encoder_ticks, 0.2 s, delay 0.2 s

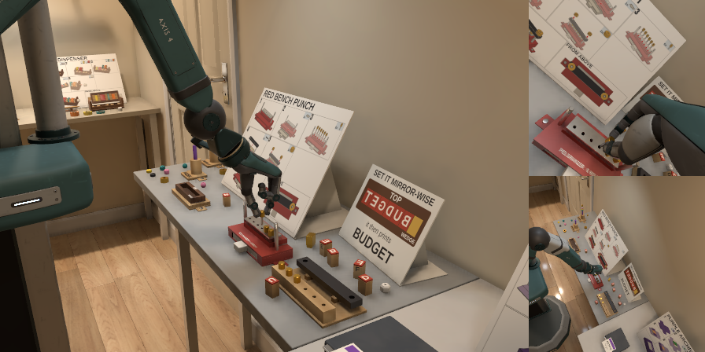R joints -87 39 118 -14 0, 76 528 86, 0 0 -100, 6 100 0, 0, tips 16 36 124, 16 57 125, 6 45 63. Torso joints 666. Base. Camera 897 98 474, -84 45 -32, 48 88 -3
1062,2497,3390,1885,2049,0,16,36,124,16,57,125,6,45,63,666,0,0,2048

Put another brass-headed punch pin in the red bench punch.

1062,2516,3387,1870,2049,0,16,46,121,18,48,122,6,45,63,666,0,0,2048
